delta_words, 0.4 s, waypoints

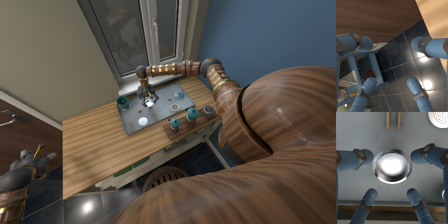R -165 746 611, 0 100 0, -96 0 27, 87, tips 0 -54 179, 53 0 179, 0 53 179, -53 0 179. L -758 704 113, -63 71 32, 67 29 68, 90, tips 0 55 179, 54 0 179, 0 -55 179, -54 0 179. Base. Head -29 57. Camera 858, 0 84 55, 100 0 0

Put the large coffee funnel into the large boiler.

R down 44 tipaway 0 open 1t500500500i500500500m500500500r500500500 L right 0 tipaway 0 open 1i500500500m500500500r500500500 B500500500
